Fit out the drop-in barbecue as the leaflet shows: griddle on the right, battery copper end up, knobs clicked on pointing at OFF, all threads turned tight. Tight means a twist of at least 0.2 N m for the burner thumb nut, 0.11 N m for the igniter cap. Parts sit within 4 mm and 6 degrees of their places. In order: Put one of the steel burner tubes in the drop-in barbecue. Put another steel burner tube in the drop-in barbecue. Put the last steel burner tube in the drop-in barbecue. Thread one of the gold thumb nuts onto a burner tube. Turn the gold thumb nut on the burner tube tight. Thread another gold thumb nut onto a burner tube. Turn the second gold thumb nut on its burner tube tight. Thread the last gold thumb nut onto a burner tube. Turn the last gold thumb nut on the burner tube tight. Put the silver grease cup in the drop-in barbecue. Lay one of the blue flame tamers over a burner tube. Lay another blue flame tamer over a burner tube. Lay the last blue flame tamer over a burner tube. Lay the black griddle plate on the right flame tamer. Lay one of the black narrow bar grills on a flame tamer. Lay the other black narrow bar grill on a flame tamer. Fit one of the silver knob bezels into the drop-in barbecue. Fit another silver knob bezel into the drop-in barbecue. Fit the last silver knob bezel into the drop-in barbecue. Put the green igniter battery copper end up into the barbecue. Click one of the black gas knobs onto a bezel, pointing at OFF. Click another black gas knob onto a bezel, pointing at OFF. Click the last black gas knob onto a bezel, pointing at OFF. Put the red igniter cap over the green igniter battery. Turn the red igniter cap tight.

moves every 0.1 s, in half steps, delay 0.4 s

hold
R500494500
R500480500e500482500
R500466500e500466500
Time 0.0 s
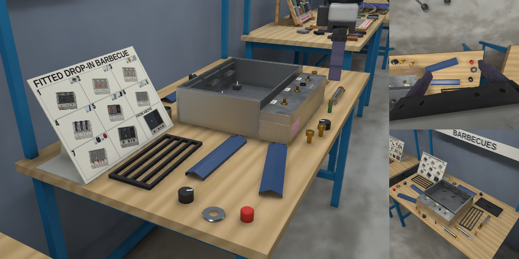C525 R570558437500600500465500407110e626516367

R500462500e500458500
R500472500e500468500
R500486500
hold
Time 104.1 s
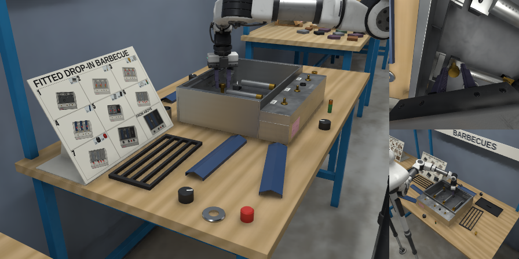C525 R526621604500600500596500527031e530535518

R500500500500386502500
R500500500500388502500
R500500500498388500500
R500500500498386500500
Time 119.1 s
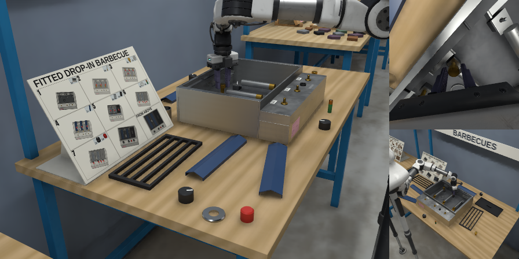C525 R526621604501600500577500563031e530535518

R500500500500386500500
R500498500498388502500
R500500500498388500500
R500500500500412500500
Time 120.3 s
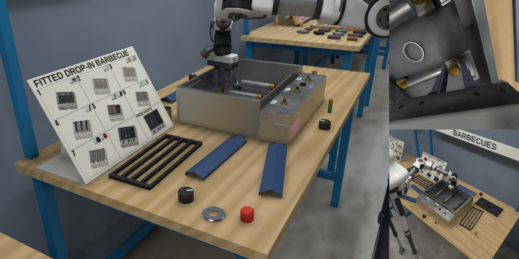C525 R526621604501600499424501566031e531532520

hold
R500500500500524500500
R500500500500568500500
R500500500500600500500
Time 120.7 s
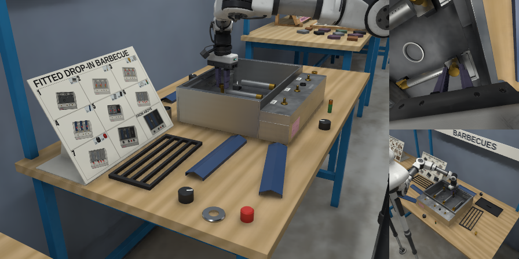C525 R526621604501600500425501566024e531532520

R500500500500612500500
R500500500502612498500
R500500500502612498500
R500500500500614498500
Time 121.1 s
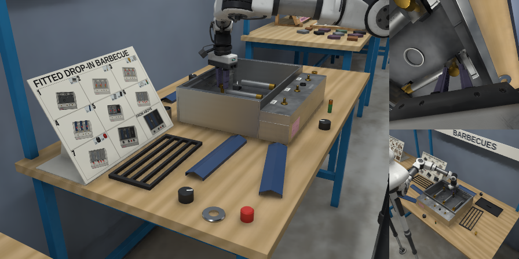C525 R526621604500600499449501586023e531533519

R500500500502614500500
R500500500502612498500
R500500500500612498500
R500500500502614498500
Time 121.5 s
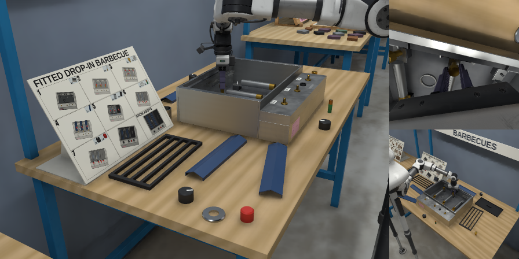C525 R526621604500600499528501596023e530535519

R502500500502614498500
R502500500502614498500
R502500502500614498500
R502500502500614498500
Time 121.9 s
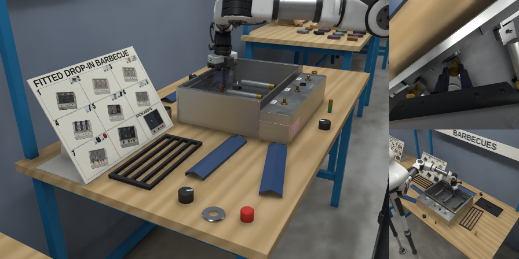C525 R526621604500600499589500545023e530536518

R502500500500612498500
R502500500500612496500
R502500500500614496500
R502498500500614498500
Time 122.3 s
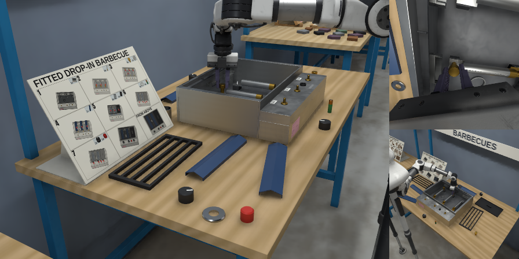C525 R526621604500600499594500465023e530537518

R502498500500614498500
R502498500500614498500
R502498500500614498500
R500498500500616500500
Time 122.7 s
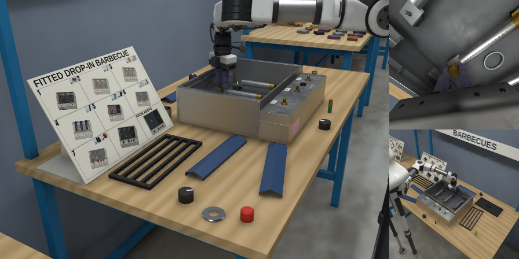C525 R526621604500600500538500408023e530538517

R500500500500616500500
R500500500500616500500
R500500500500616498500
R500500502500592500500
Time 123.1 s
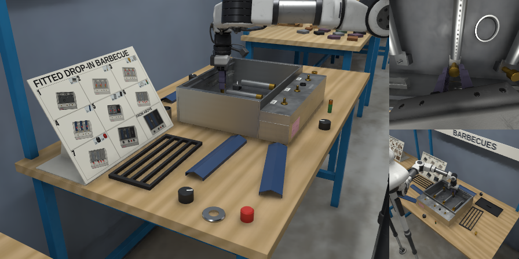C525 R526621604501600500469500405024e530539517

R502500500500548500500
R502500500
hold
hold
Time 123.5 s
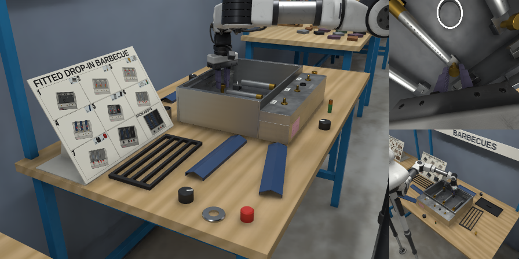C525 R526621604501600499406500466024e530540517

R502500500500502500510
hold
hold
R500500500
R498486500
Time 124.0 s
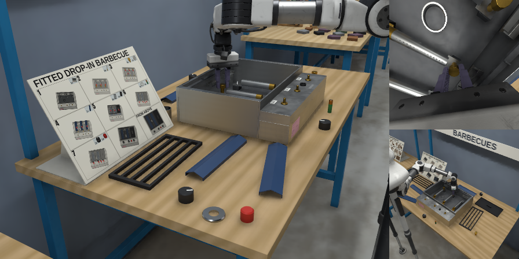C525 R526621604500600499403500478023e530540517

R498462500
R502434502500498500500
R506412504500494498500
R526418517500480498500
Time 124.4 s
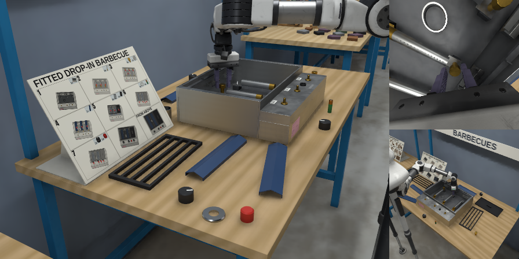C525 R526621604500600499402500479033e530539517

R559448540500458500500
R586478558500442500500
R594488562500436500500
R592492560500434500503
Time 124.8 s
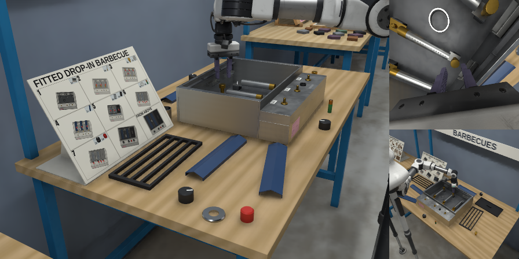C525 R527606605501600499403501475033e530531517

R592494560500434500500
R592496560500434500500
R592498562500434500500
R594498562500434500500
